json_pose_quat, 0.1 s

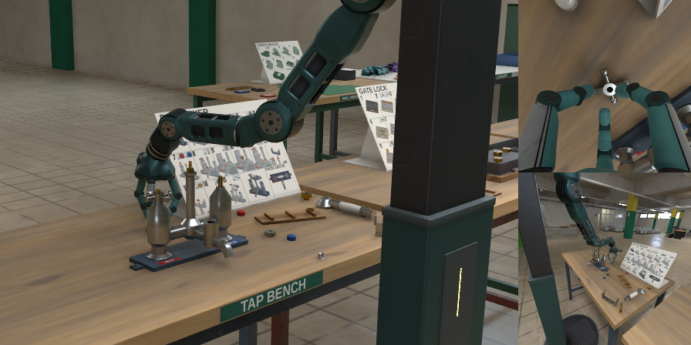R 569 172 908, -1 0 -100, -99 -16 1, 37, tips 0 -27 153, 23 13 153, -23 14 152. Base. Camera -918 1283 1465, 69 -68 -24, -70 -72 1
{"arm": {"position": [0.569, 0.172, 0.908], "rotation": [0.002, 0.761, -0.649, -0.005], "gripper": 0.037, "thumb": [0.000, -0.027, 0.153], "index": [0.023, 0.013, 0.153], "middle": [-0.023, 0.014, 0.152]}, "base": [0.000, 0.000, 0.000]}

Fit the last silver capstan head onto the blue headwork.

{"arm": {"position": [0.572, 0.166, 0.900], "rotation": [-0.003, 0.768, -0.640, -0.002], "gripper": 0.038, "index": [0.023, 0.013, 0.152]}}
